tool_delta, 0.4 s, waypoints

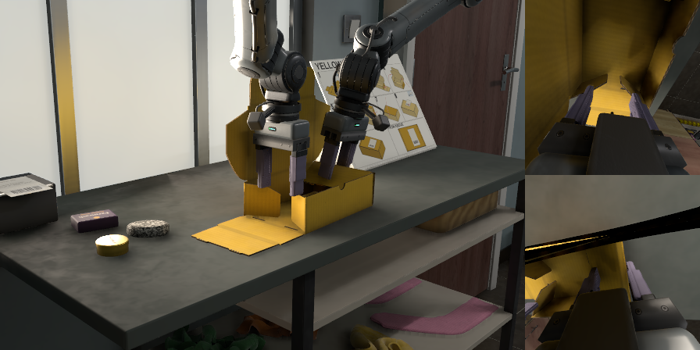R 151 320 1258, -21 98 4, 65 11 75, 50. L 35 309 1106, -1 100 0, 75 1 -66, 67. Base. Camera 384, 0 25 97, 100 -1 0

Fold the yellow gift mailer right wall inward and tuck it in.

R503509510490519498499 L502503508501500500499 B500500500
